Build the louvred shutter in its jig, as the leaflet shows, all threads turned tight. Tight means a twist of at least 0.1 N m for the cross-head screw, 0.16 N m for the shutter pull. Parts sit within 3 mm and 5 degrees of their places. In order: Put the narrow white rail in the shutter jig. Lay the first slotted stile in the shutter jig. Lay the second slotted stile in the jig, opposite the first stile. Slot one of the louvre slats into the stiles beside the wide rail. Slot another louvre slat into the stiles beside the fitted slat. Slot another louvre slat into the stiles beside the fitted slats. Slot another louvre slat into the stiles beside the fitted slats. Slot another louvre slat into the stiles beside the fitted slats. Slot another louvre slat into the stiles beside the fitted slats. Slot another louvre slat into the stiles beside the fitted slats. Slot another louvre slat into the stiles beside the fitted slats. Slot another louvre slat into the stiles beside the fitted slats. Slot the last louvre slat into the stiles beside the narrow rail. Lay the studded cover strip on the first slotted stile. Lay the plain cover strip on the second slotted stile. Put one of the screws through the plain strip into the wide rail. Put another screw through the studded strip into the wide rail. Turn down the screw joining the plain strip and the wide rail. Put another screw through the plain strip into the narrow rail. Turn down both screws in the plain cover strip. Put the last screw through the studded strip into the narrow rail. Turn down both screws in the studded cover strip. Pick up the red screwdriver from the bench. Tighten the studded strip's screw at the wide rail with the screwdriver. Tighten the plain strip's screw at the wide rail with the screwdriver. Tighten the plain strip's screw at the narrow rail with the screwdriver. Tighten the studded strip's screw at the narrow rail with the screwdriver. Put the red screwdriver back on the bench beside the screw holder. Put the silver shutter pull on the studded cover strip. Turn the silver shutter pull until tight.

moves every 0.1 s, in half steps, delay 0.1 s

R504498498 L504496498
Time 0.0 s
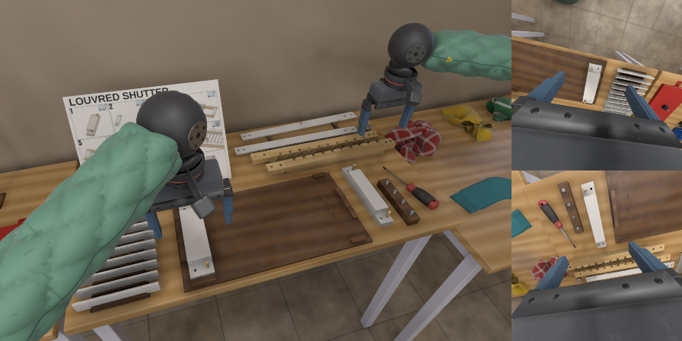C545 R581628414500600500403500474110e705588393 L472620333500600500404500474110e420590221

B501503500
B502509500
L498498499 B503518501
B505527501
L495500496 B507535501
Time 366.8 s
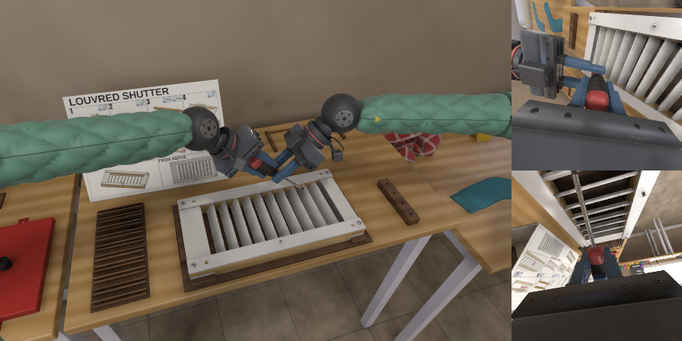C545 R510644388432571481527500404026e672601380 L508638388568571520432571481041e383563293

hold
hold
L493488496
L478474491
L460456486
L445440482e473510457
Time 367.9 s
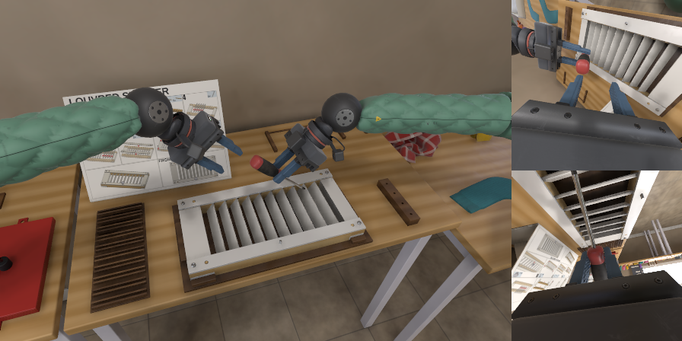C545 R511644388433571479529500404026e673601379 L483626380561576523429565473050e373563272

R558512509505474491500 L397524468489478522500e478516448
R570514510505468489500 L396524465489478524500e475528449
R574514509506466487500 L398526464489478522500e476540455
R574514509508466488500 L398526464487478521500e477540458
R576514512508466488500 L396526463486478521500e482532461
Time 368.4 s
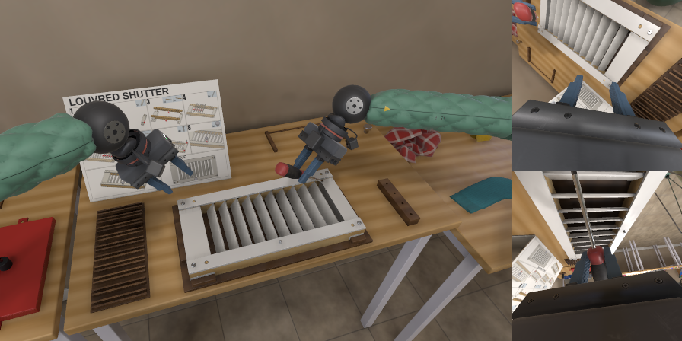C545 R528648391447578467554500416026e678605377 L455633372540588525425548453050e365570253

R576516512508464488500 L396524463486478521500e483540466
R580516513510464488500 L396522463486478521500e484540468
R579516515511464491500 L396524463484478520500e488528469
R577516514511464491500 L399524462482478518500e490532476
R577516514511466491500 L401522463482478518500e490538478
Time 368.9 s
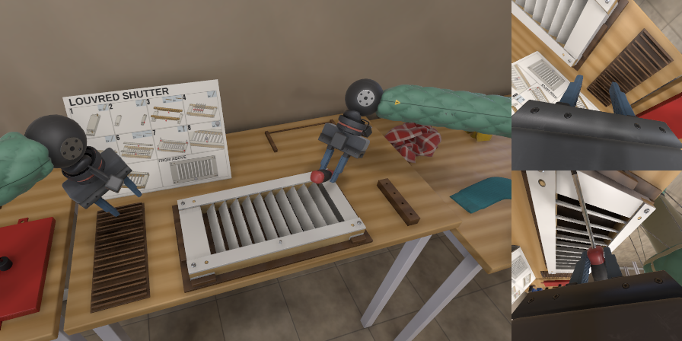C545 R548653395467585460578501438026e684606373 L427640362520596519430527434050e360580239

R577514514513466491500 L399522462482478518500e493528481
R577514516512464493500 L406520464483480516500e496518486
R575514516512464493500 L420516468485484514500
R577516516514466494500 L433514474486486511500e496520499
R577516516514466496500 L444512477489488509500e497520503
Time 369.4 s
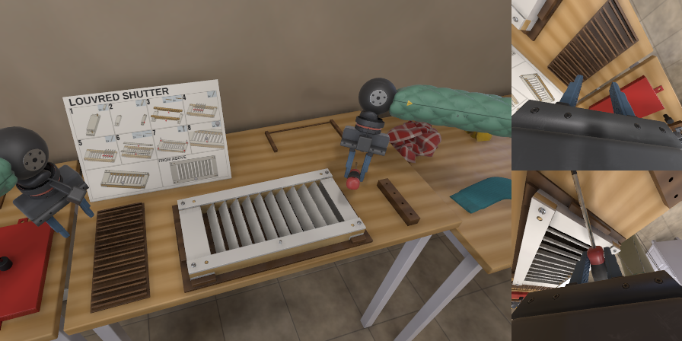C545 R568657399486591462594500466026e690606368 L402646353504600506441508419050e358589230

R577514516514466496500 L459508482491490508500
R576516518515464498500 L470504487494492507500
R576514518515464498500e526500476 L484500491495496503500
R574514518515464498500 Le500494513
R572512519515466500500 L501496498
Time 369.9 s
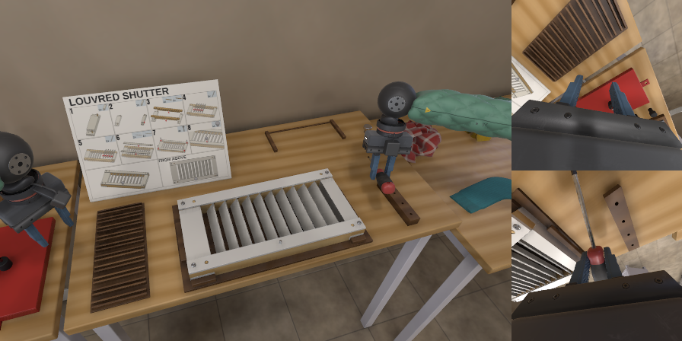C545 R587662404499596472600501498026e699607361 L393649349500600500447500415050e357593228

R574512518514466502500
R574518518514466502500
R573514519514464502500
R572514519513464504500
R568516516513466506500
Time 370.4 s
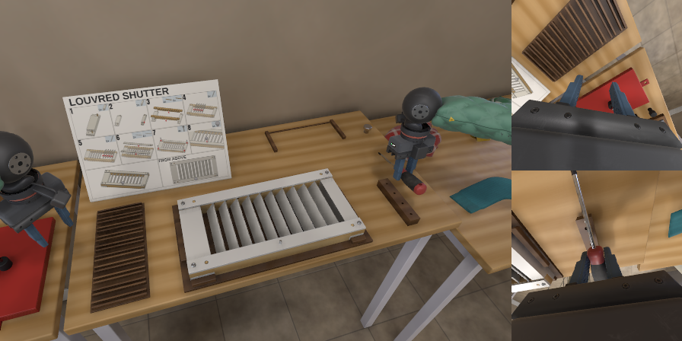C545 R607667409504599485595501530026e710608350 L393648350500600500447500415050e357592228

R561528514511470505500
R550546508510478503500
R530554505506486502500
R513554500
R505544497
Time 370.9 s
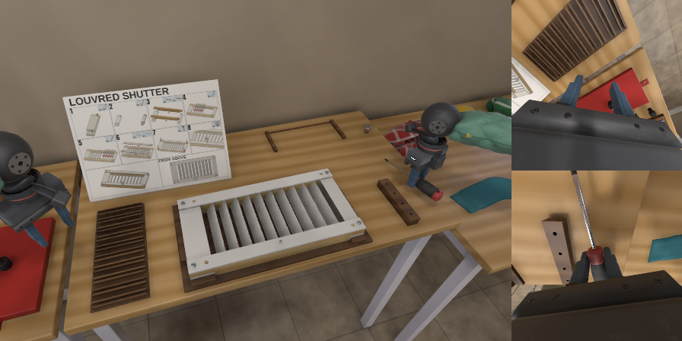C545 R619678412503600493587501550026e718612340 L393648350500600500447500415050e357592228

R501532496
R501516496
R501506496
hold
hold
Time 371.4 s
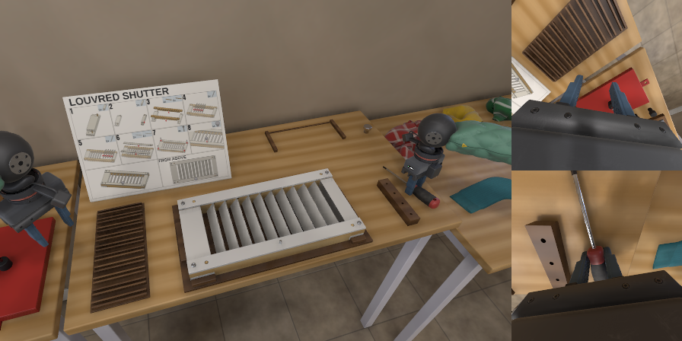C545 R620684412503600494587501550026e718614339 L393648350500600500447500415050e357592228

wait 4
L502496499
hold
hold
hold
R502496501502500501514
hold
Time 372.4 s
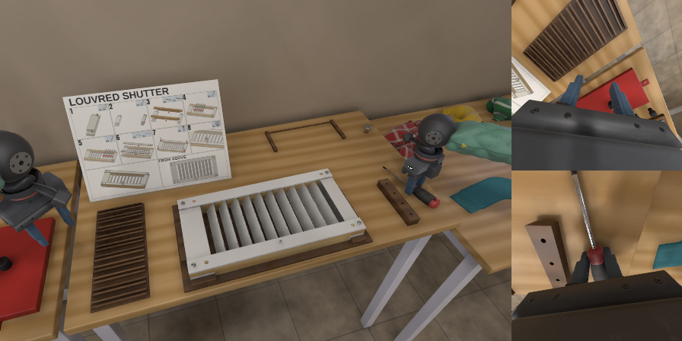C545 R619684412503600494587501550026e718614339 L393648350500600500447500415050e357592228

R501498498500500500500
hold
R501486498 L501498498
R500464500
R498442506500496500500e492484512 Le500498513
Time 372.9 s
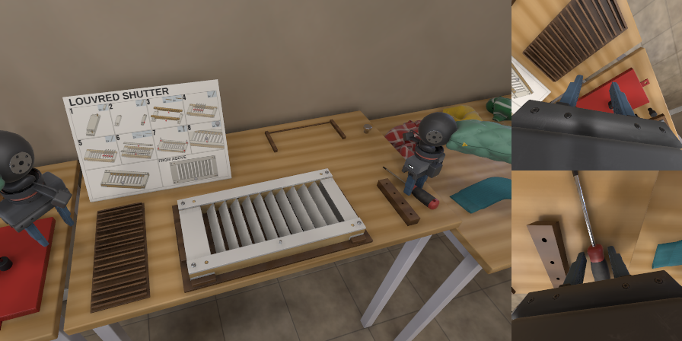C545 R620683412503600494587501550040e718614339 L393648350500600500447500415050e357592228

R496428513500488500500e489478516
R492436529502470501500
R490462549502446501500
R485482566499428502500
R484494575499418502500
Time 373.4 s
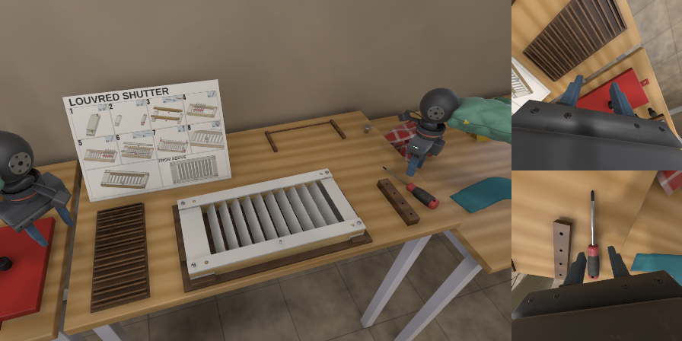C545 R617669421504600496569500573040e715610343 L393648350500600500447500415050e357592228

R483496578501410502500e453492555
R484496583503406503500
R484494583503408503500
R483496580501408502500
R483496580501408502500
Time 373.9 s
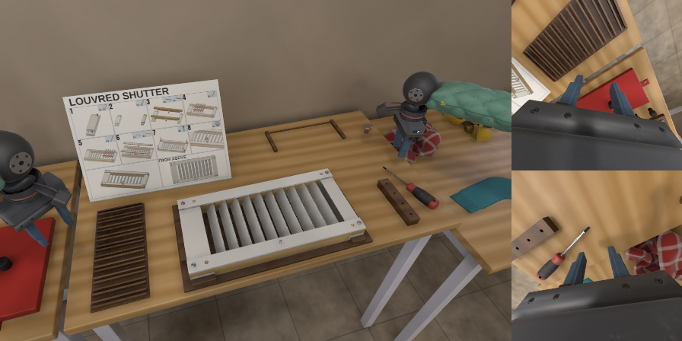C545 R613669442504600499494501600040e705609355 L393648350500600500447500415050e357593228

R482496582501408502500e446498551
R482494582499408502500e441496552
R481496578499410502500e437502552
R484498575499414502500e438506548
R486494571499418502500e436506548
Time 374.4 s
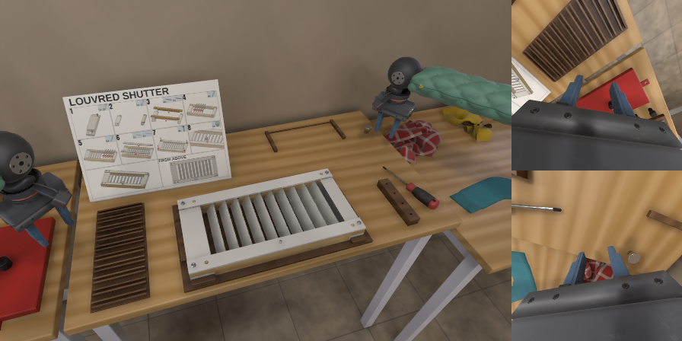C545 R608669464501600500421501562040e692609367 L393649350500600500447500415050e357592228

R486492563500424500500e437502544
R488496557500432500500e441506539
R489496551500440500500e441504539
R491500543500448500500
R494508534500460500504
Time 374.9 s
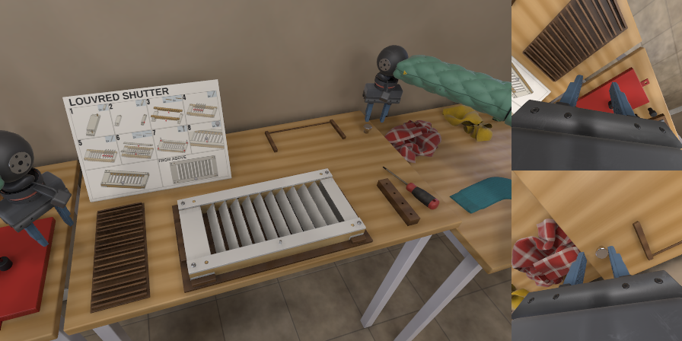C545 R604668481501600500400501503040e679609376 L393648350500600500447500415050e357592228

R497516526500470500500
R497520516502480501507
R500524506502490501500
R504518501
R502506499
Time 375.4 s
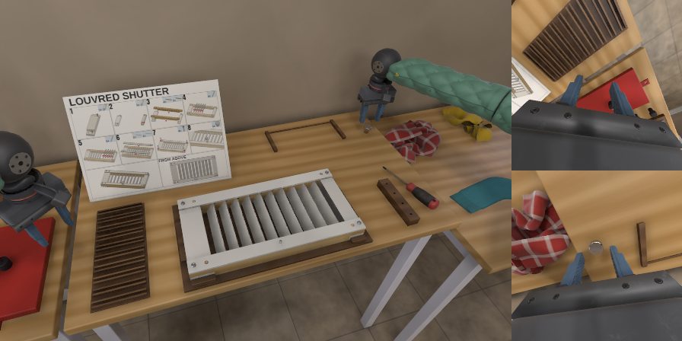C545 R603673486501600500402501482047e673611380 L393648350500600500447500415050e357592228

R501500498500500500500
hold
hold
R503496497
hold
hold
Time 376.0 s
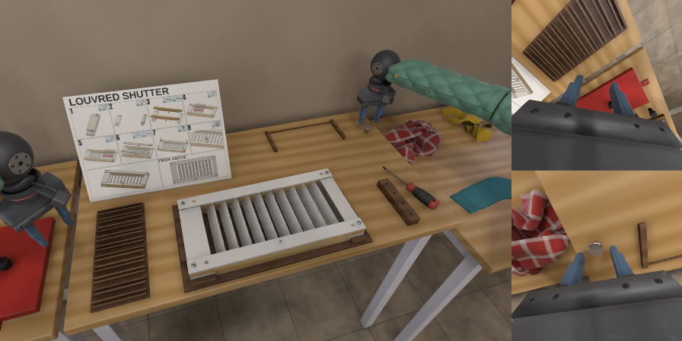C545 R603674486501600500402501482047e673611380 L393648350500600500447500415050e357592228

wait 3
R502498499
hold
R502498499
hold
hold
R502510499
R502522499500500500497
R502528499
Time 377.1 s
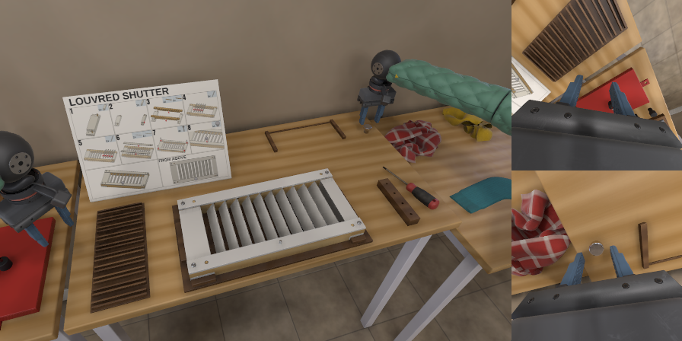C545 R603675486501600500402501482047e673612380 L393648350500600500447500415050e357592228

R502528499
R502522499
R502514499501500502500
R501506496
hold
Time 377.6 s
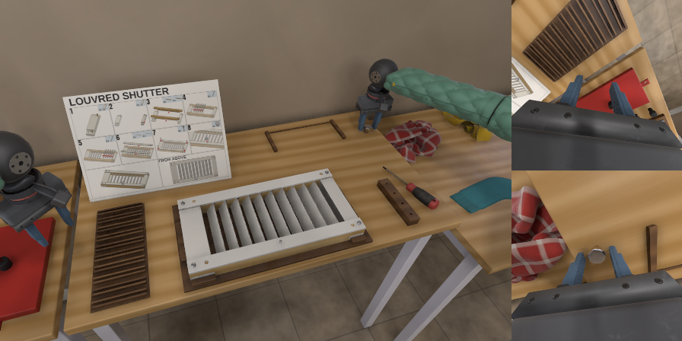C545 R604682486500600500402500482044e673615380 L393648350500600500447500415050e357592228

hold
hold
R502498499500500500460
R502498499500500500460
R502498499500500500460
R501498498500500500465
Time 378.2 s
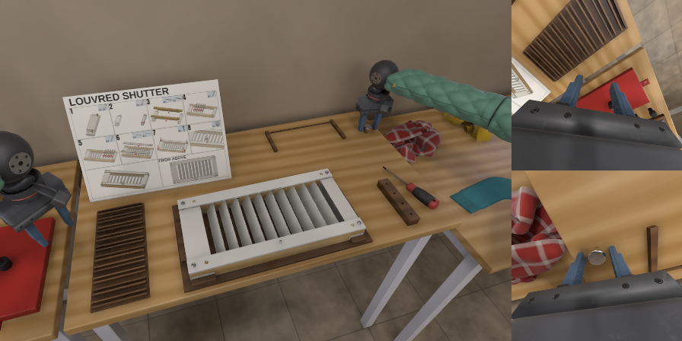C545 R604682486500600500402500482035e673615380 L393648350500600500447500415050e357592228

hold
hold
R502486499
R502464499
R501436498
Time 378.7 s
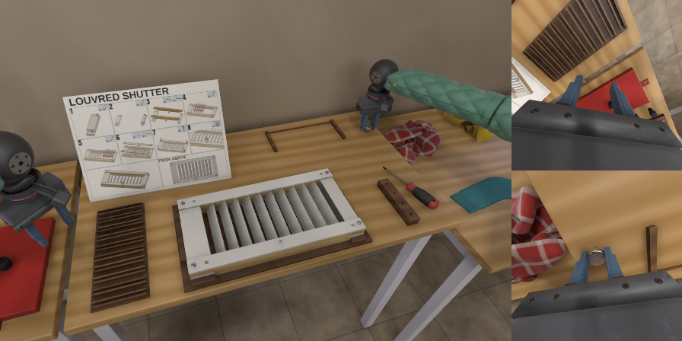C545 R604681486500600500402500482028e673615380 L393648350500600500447500415050e357592228

R501410498
R492404485500496500500
R478416462500488500500
R460444438500480500500
R446472420498476499500e506486495
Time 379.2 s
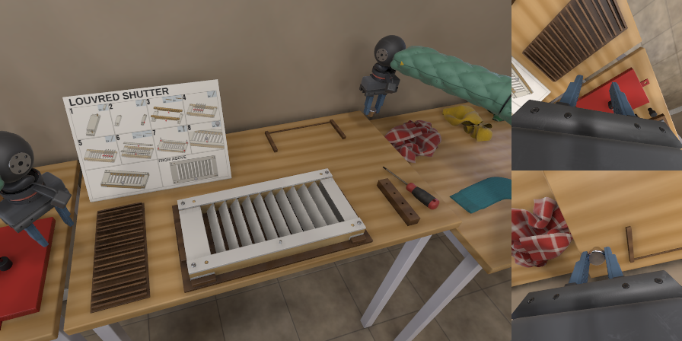C545 R600660481500600501403500476028e675607378 L393648350500600500447500415050e357592228

R440492412498474499500
R438498407498472501500
R438498407499470502500
R440498407500472500500
R438498405498472499500
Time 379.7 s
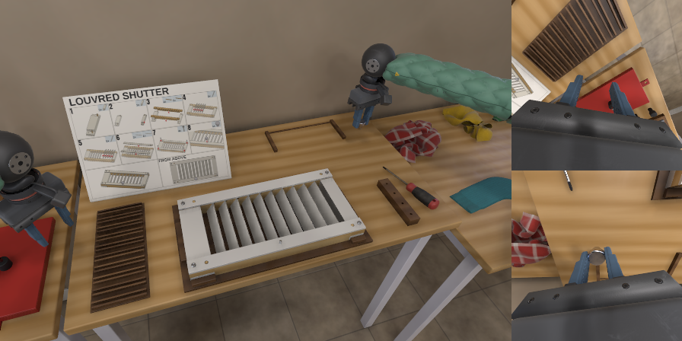C545 R584658457500600501412500453028e680605375 L393648350500600500447500415050e357592228

R438498407498472501500
R437500409499472502500e485500510
R439498409499472502500
R440498407498472499500
R440500407498472499500
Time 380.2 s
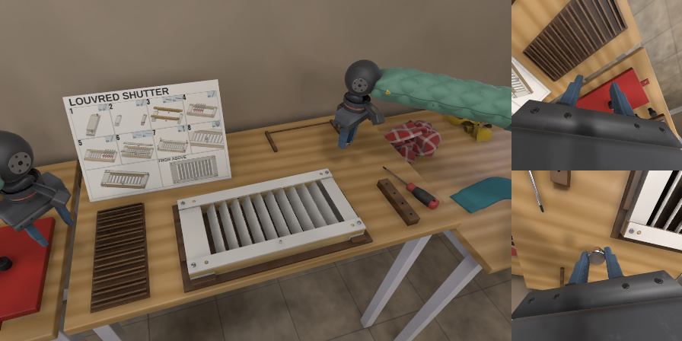C545 R567658433500600501427500432028e680605375 L393648350500600500447500415050e357592228

R438498407499470502500
R438496407499472502500e467498520
R441498410498472499500e462494522
R439498409498472499500
R439498409499472502500
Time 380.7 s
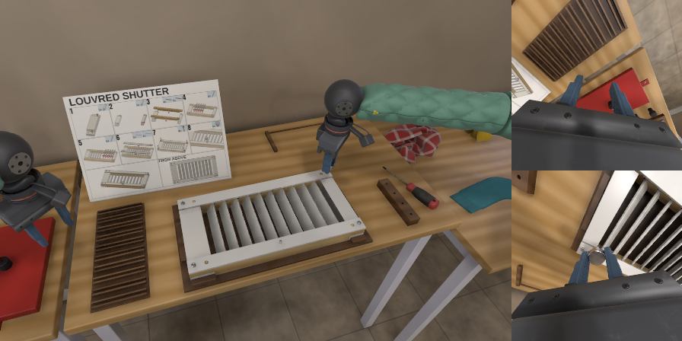C545 R548658406501600500450500414028e672604380 L393648350500600500447500415050e357592228

R438496407499472502500
R442496408500472500500
R438498405500472500500e433498530
R440498407500472500500e429494529
R440496412498472501500e425500528
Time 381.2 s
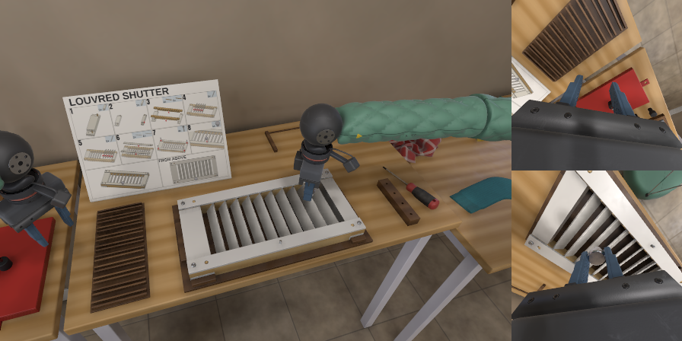C545 R532658384500600501471501404028e660604386 L393648350500600500447500415050e357592228

R444498415498474501500e426504526
R450498421500476500500e424500524
R458498431500480500500
R464496444499484502500
R475502457499488502500
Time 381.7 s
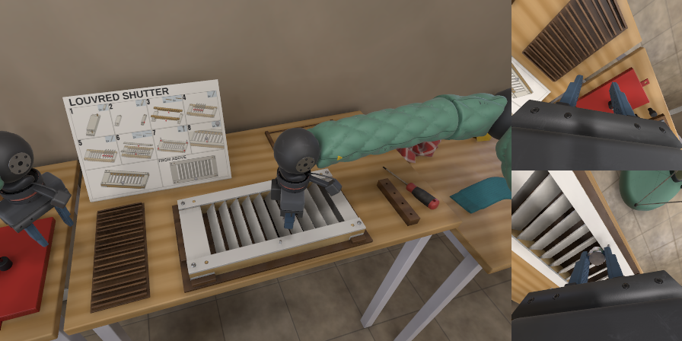C545 R518658364500600500493500400028e642602392 L393648350500600500447500415050e357591228

R486508475500492500500
R495510490
hold
hold
hold
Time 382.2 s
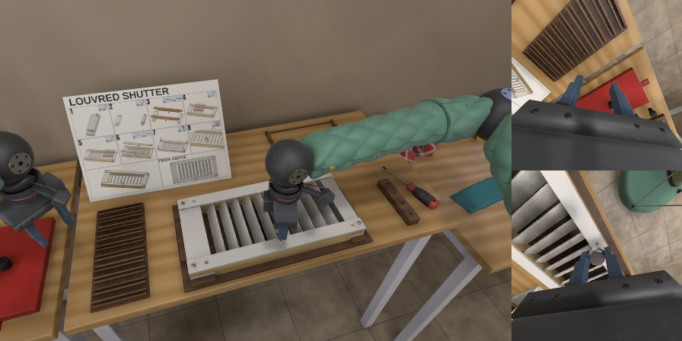C545 R515660359500600500498500400028e636604393 L393648350500600500447500415050e357591228

R503498497
hold
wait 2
R502506499
R502516499
R502522499
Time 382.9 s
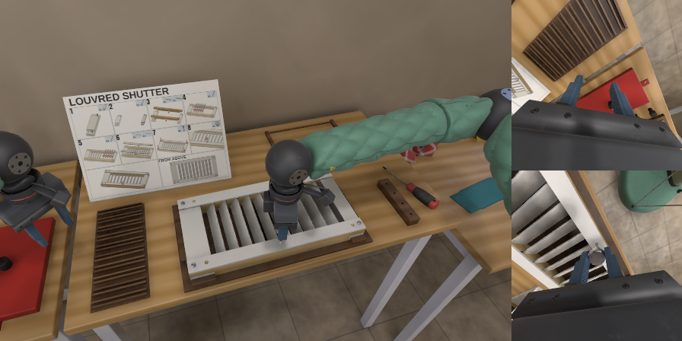C545 R515661359500600500498500400028e636604394 L393648350500600500447500415050e357591228

R502522499
R502518499
R501514496
R501512498
R502510499
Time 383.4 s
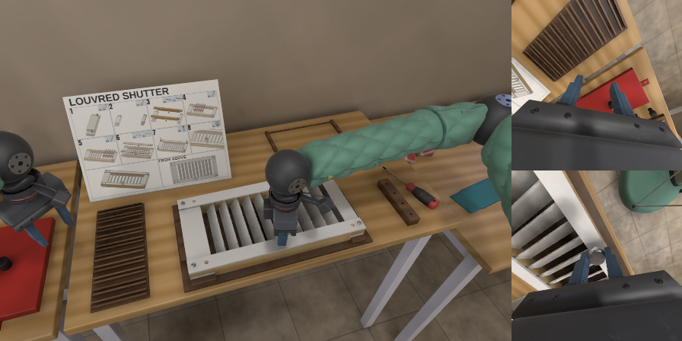C545 R515667359500600500498500400028e636608394 L393648350500600500447500415050e357591228

R502504499
hold
hold
R502502499
R502504499500506500500
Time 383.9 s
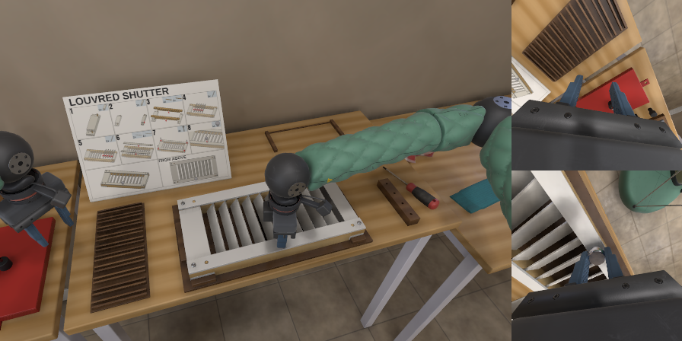C545 R515669359500600500498500400028e636609394 L393648350500600500447500415050e357591228

R502502499500544500500e499500502
R502500499500584500500
R502500499500604500500
R502500499500608500500
R502500499500610500500e498502501
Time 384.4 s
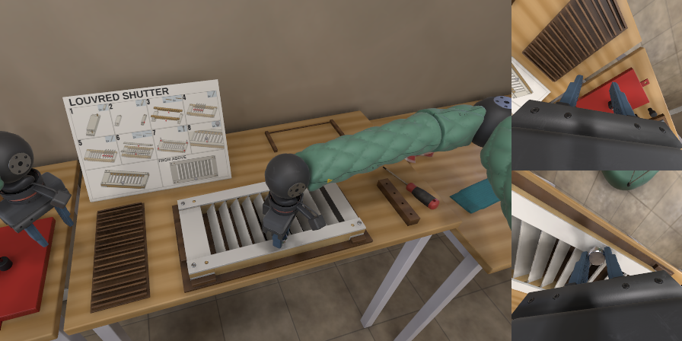C545 R515669359500600500441500419028e636609394 L393648350500600500447500415050e357591228

R502500499502610501500
R502502499502608501500
R503502497500608500500
R503502497500608500500e493504502
R503502497500610500500 Le500496513
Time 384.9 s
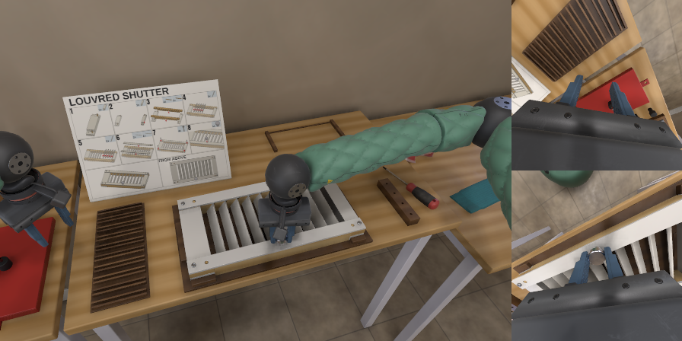C545 R515669359500600500400500506028e636609394 L393648350500600500447500415050e357591228

R503502497500608500500e496502501
R502502499500610500500 Le501508511
R502502499500608500500
R502502499500608500500
R502502499500608500500
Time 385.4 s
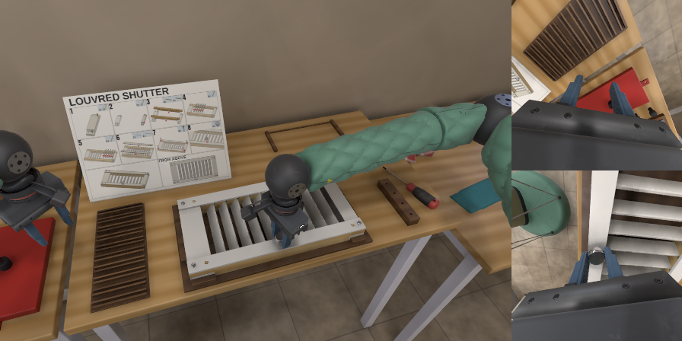C545 R515669359500600500451500587028e636607394 L393648350500600500447500415050e357591228

R502502499500608500500
R502502499500610500500
R502502499500610500500e498504501
R502502499500608500500
R502502499500610500500
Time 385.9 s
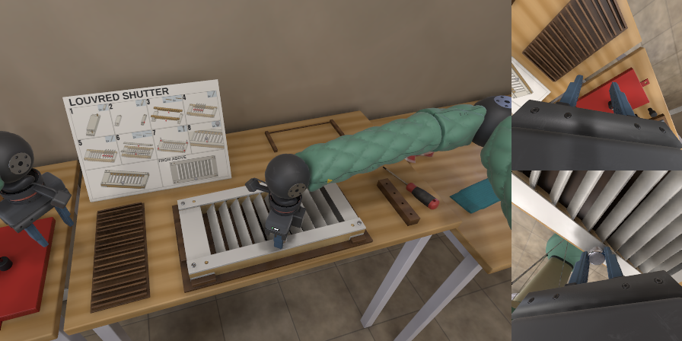C545 R515669359500600500548500588028e636608394 L393648350500600500447500415050e357592228

R502502499500608500500
R502502499500610500500e498502501
R502502499500610500500
R502502499500608500500
R502502499500608500500
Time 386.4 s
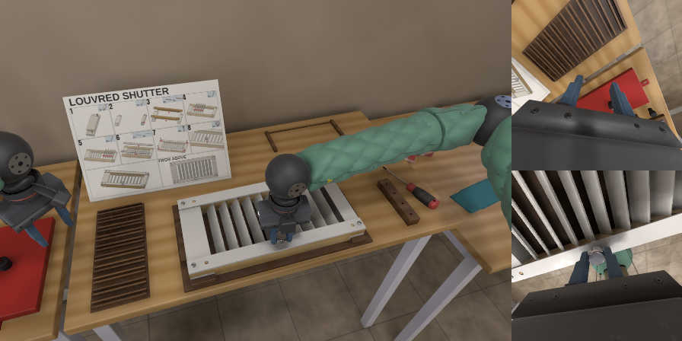C545 R515669359500600500600500507028e636608394 L393648350500600500447500415050e357592228

R502502499500608500500
R502502499500610500500
R502502499500602500500e493502502
R502502499500564500500
R502502499500526500500
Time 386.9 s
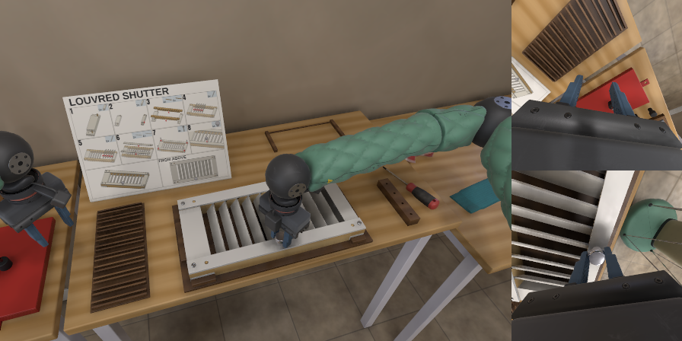C545 R515669359500600500563500422028e636608394 L393648350500600500447500415050e357590229

hold
hold
R502502499500498500512
hold
hold
hold
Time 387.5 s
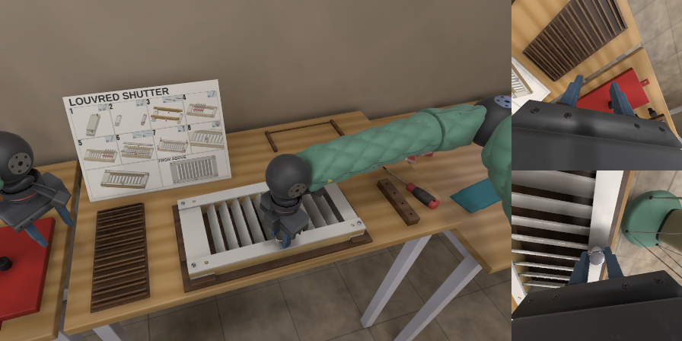C545 R515669359500600500561500421031e636608394 L393648350500600500447500415050e357590228

R502496499500492500500
R503494497500454500500
R503496497500414500500
R502498499500392500500e493504502
R502498499500390500500 Le500498513
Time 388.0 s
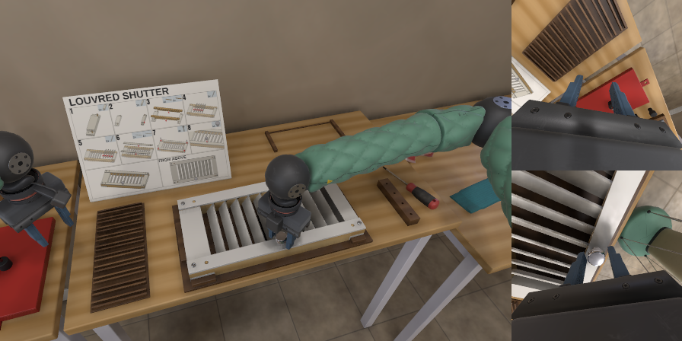C545 R515670359500600499583500444040e636609394 L393648350500600500447500415050e357590228

R502498499500390500500e495500503
R502500499500388500500 Le501504511
R502492501501390502500e496498501
R503500497499390502500e498504501 Le500510513
R502494501499390502500
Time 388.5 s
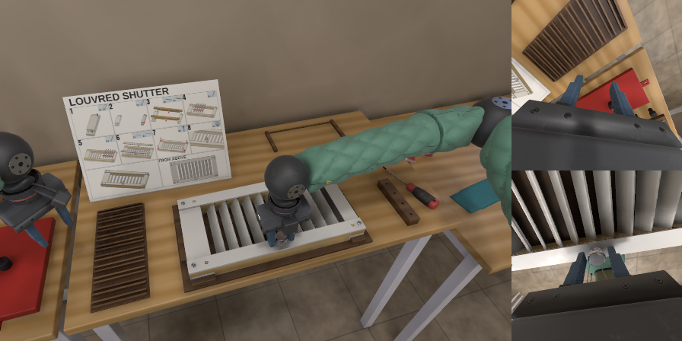C545 R515670359501600500591500542040e636609394 L393649350500600500447500415050e357590228

R502502499500390500500
R502494501500388500500e494498500
R503498497500390500500 Le501494511
R503498497500390500500
R501494498499390502500
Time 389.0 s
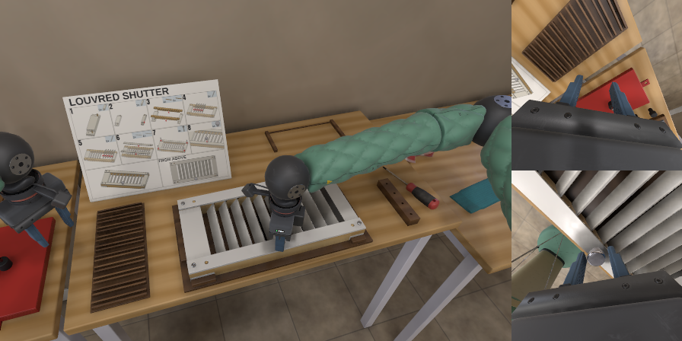C545 R515670359501600500512500599040e636608394 L393649350500600500447500415050e357592228

R503502497500388500500
R502498501500388500500
R502498499500390500500e498500501
R502498499500390500500
R502496499500390500500
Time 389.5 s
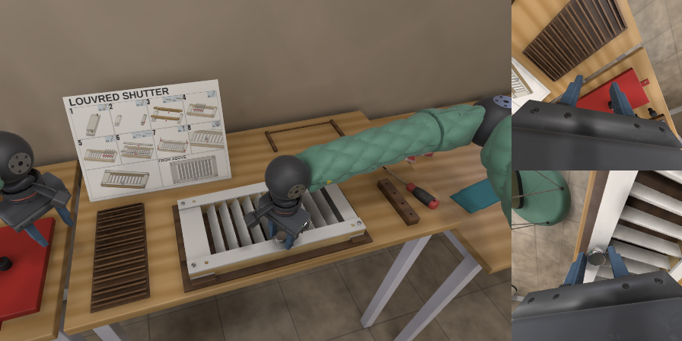C545 R515670359500600500421500562040e636608394 L393648350500600500447500415050e357590228

R502496499500388500500
R502498499500388500500e498500501
R502498499500390500500
R501498498500390500500
R501498498500388500500e495504503
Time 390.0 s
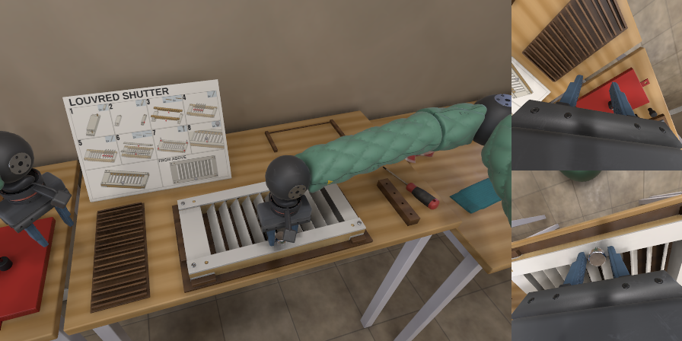C545 R515670359500600501406500466040e636607394 L393648350500600500447500415050e357591228

R502498499500388500500 Le500492513
R502496499500388500500
R503500497498390499500e498504501
R501494498500398500500
R502498499500436500500
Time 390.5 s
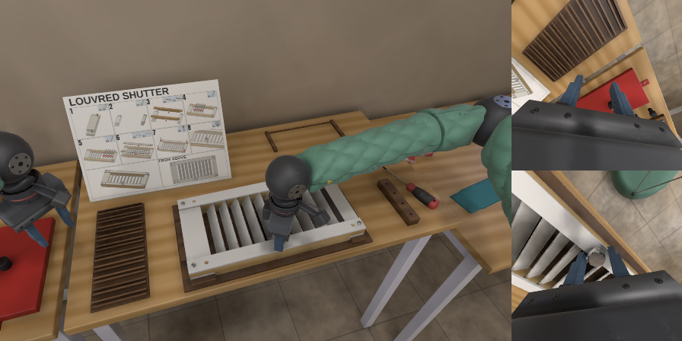C545 R515670359500600500481500402040e636607394 L393648350500600500447500415050e357591228

R502498499500474500500
hold
hold
R502496499500502500460
hold
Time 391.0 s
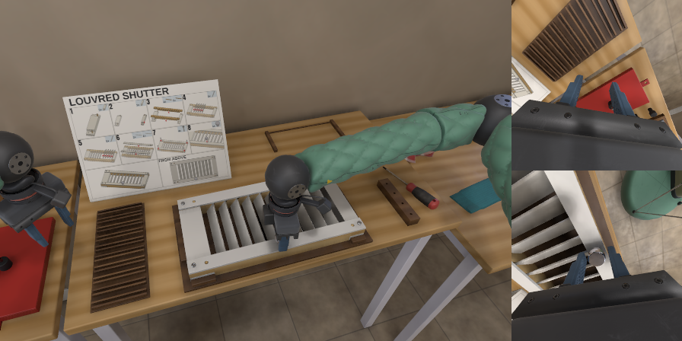C545 R515670359500600500510500401040e636608394 L393648350500600500447500415050e357591228

hold
hold
R502498499500508500500
R502498499500546500500
R502498499502586501500
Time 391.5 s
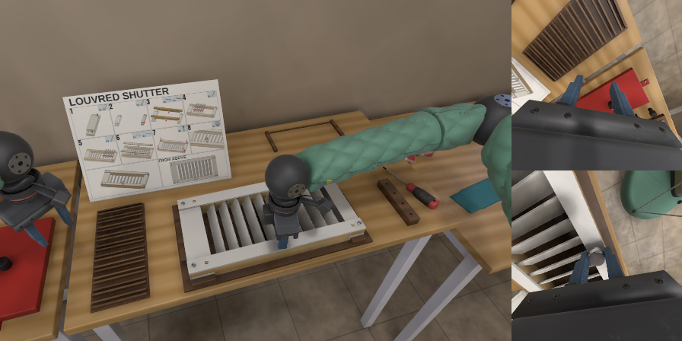C545 R515670359500600500507500400028e636608394 L393648350500600500447500415050e357591228

R502498499502606501500e498500501
R502498499500610500500
R502498499500612500500
R502498499502610501500
R502498499502610501500e493502502
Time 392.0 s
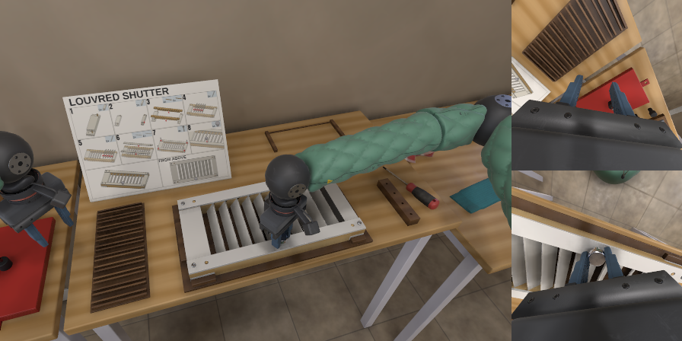C545 R515670359500600500426500433028e636608394 L393648350500600500447500415050e357591228

R502498499500612500500 Le499490510
R502498499500612500500
R502498499501610498500e495504503
R502498499500610500500
R502498499500610500500
